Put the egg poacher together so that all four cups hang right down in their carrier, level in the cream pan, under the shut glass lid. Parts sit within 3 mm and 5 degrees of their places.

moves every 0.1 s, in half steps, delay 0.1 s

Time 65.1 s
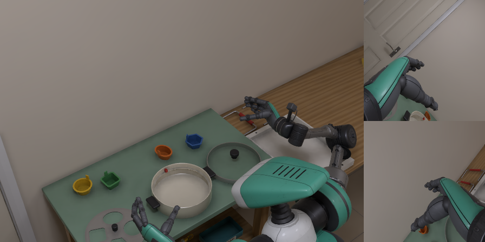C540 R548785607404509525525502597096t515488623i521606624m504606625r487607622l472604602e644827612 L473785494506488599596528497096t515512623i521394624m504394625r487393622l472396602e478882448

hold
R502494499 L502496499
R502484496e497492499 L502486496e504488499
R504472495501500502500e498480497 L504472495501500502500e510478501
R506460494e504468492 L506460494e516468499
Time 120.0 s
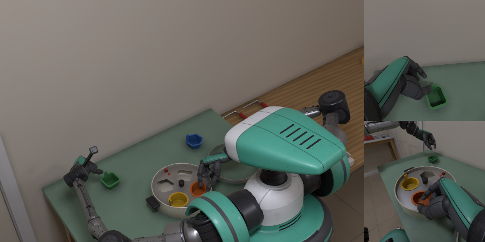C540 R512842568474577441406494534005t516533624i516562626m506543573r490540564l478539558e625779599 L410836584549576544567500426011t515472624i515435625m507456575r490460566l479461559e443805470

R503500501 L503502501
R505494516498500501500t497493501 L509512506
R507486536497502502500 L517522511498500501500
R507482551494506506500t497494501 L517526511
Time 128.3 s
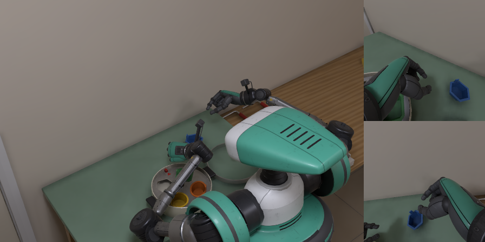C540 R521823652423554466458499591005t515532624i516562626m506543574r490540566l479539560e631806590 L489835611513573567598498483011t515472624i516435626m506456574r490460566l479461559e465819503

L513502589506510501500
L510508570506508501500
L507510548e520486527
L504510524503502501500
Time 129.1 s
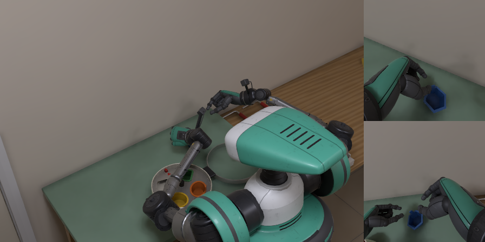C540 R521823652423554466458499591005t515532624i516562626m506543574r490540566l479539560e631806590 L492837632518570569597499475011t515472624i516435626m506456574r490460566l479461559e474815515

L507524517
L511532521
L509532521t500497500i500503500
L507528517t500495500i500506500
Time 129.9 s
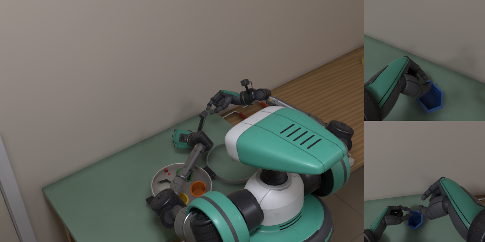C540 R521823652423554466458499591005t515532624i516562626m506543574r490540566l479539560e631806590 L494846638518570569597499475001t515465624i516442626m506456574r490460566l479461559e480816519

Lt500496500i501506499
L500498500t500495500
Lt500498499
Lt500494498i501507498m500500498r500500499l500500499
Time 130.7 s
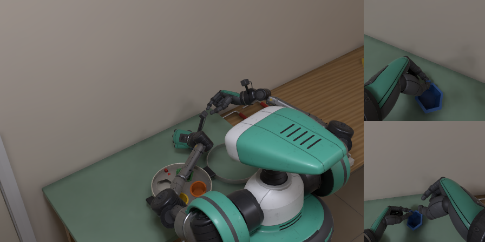C540 R521823652423554466458499591005t515532624i516562626m506543574r490540566l479539560e631806590 L494845638518570569597499475000t515462624i517448626m506456572r490460563l479461557e480816519

L485444467500516500500i502511496m500500497r500500497l500500498e444492470
L474440443500524500500t502488496m500500497r500500497l500500498e420492447
L466444427500532500500e411492427
L465454420499536498500m500500497r500499497l500499498e414490416
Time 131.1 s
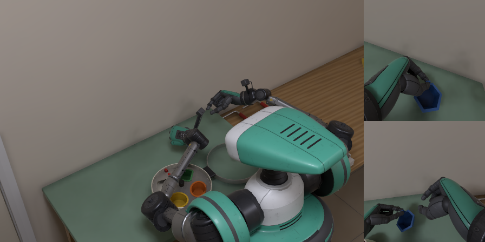C540 R521823652423554466458499591005t515532624i516562626m506543574r490540566l479539560e631806590 L492835632525570567594500466000t515462624i517448626m506456568r491460560l479460554e470815513

L463464419499538498500e419486410
L463472419500538500500m500500497l500499498e426482405
L463476419500538500500m500499498r499499499e435474401
L464482416499540498500e442468401
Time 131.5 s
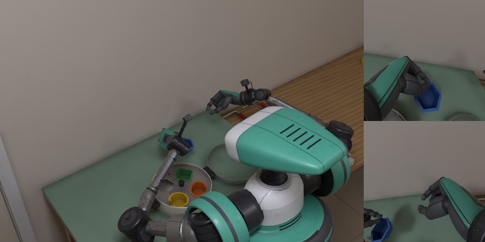C540 R521823652423554466458499591005t515532624i516562626m506543574r490540566l479539560e631806590 L485827615541570559582500443000t515462624i517448626m506456565r491459557l479459552e454812495

L464486416499540498500e451464403
L463492419499538498500t503488496m500500499r500498499l500499500e460462407
L463494419502538499500
L463500419502538499500
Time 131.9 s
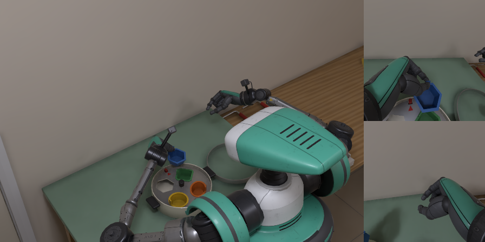C540 R521822652423554466458499591005t515532624i516562626m506543574r490540566l479539560e631806590 L478824596556570544562500421000t515462624i517448626m506455563r490458556l478458551e443803471

L466508422499536498500
L470516429499534498500
L478524448502526499500
L485528469502516499500
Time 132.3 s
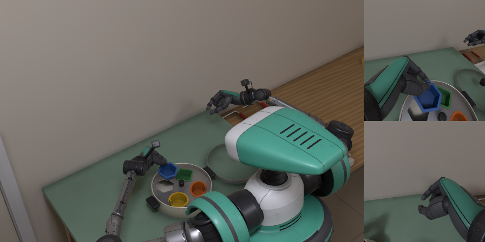C540 R521823652423554466458498591005t515532624i516562626m506543574r490540566l479539560e631806590 L473826581564570531543500410000t515462624i517448626m506455562r490457556l478458551e441799460

L494520487
L498508497
hold
hold
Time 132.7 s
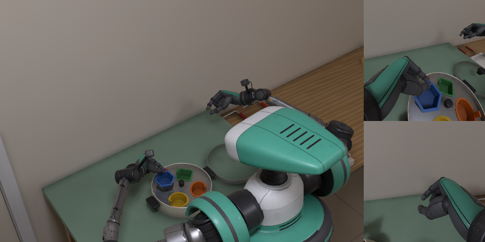C540 R521823652423554466458499591005t515532624i516562626m506543574r490540566l479539560e631806590 L471830577567570527537501407000t515462624i517448626m506455562r490457556l478458551e442799456

L499506498499494498500
L497512499499488498500
L496520498500482500500
L494524499500482500500
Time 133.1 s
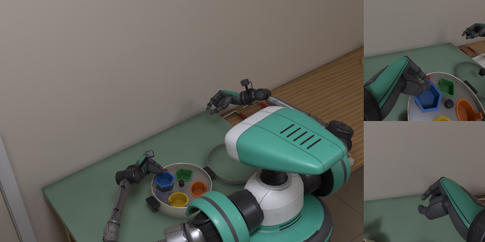C540 R521823652423554466458499591005t515532624i516562626m506543574r490540566l479539560e631806590 L470832577566569530542500409000t515462624i517448626m506455562r490457556l478458551e442799455

L497528499500488500500
L498530501
L499526503
L498520501
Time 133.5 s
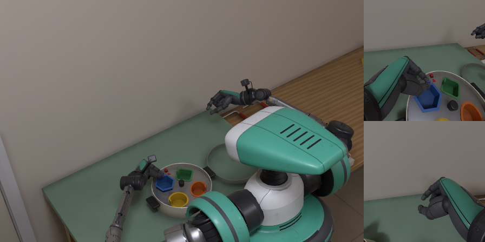C540 R521823652423554466458499591005t515532624i516562626m506543574r490540566l479539560e631806590 L470837577563569535548500412000t515462624i517448626m506455562r490457556l478458551e442801454

L500514500
L500510500t503491497i501508497
L500506500t501497499i501503499
Lt500501500i500499500
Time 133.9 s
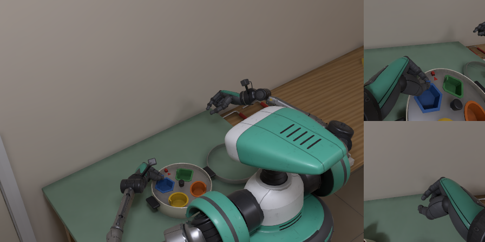C540 R521823652423554466458499591005t515532624i516562626m506543574r490540566l479539560e631806590 L469840578563569535548500412000t515462624i517448626m506455562r490457556l478458551e443802455

Lt500501500i500499500
Lt500502500i500498500
Lt500502500i500498500
Lt500506500i499493500m500500502r500501501l500501501
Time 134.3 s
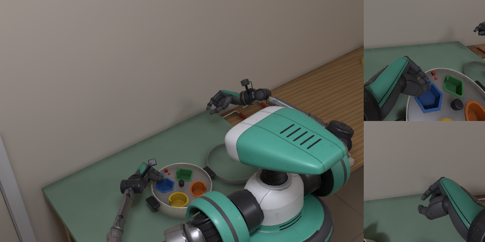C540 R521823652423554466458499591005t515532624i516562626m506543574r490540566l479539560e631806590 L469841578563569535548500412000t515464624i517445626m506455562r490457556l478458551e443802455

Lt500504500r500500503l500500503
Lt500502500m500501507r500501504l500501504
Lm500501504r500503504l501503504
Lm500501507r500502505l501503504
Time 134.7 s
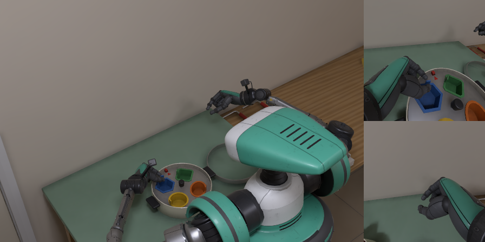C540 R521823652423554466458499591005t515532624i516562626m506543574r490540566l479539560e631806590 L469841578563569535548500412006t515468624i516439626m506456567r490458560l478459555e443802455

Lm500500505r500501505l501501504
Lm500500505
Lr500500502
Lr500500501l500500501
L503498501
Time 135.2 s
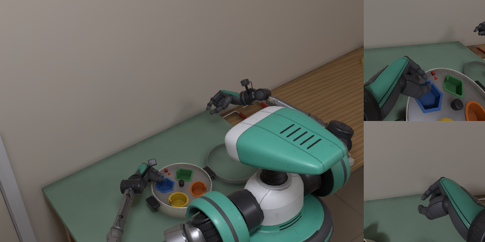C540 R521823652423554466458499591005t515532624i516562626m506543574r490540566l479539560e631806590 L469841578563569535548500412005t515468624i516439626m507457574r490460565l479461559e443802455

L514488507501500497500
L532478515502502496500
L555472526502504496500e499506532
L575472534502506496500t500502500i500498500
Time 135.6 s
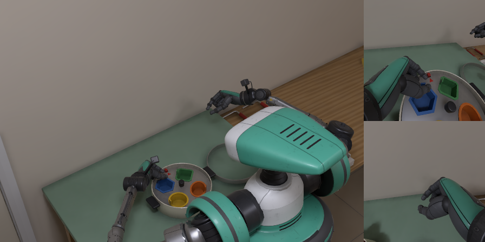C540 R521823652423554466458499591005t515532624i516562626m506543574r490540566l479539560e631806590 L474838580565568535547500412005t515468624i516439626m507457574r490460566l479461560e443803456

L590474542503506493500t500508500i499492499
L593478544504506492500t500513500i499487500
L593480544503506493500t500516500i499483500
L593484544504506495500t500513500i500487500
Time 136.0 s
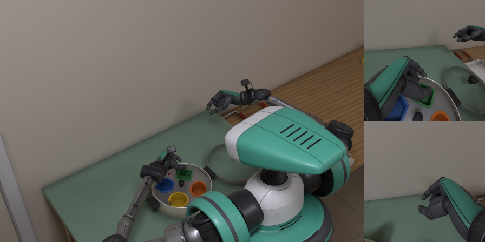C540 R521823652423554466458499591005t515532624i516562626m506543574r490540566l479539560e631806590 L494832590570564533543500410024t515480624i515426626m507457574r490460566l479461560e445809470

L593486544504506495500e526528569
L595490543503506493500t500503500e531526568
L595492543503504493500e536528570
L595498543503504493500e542530568
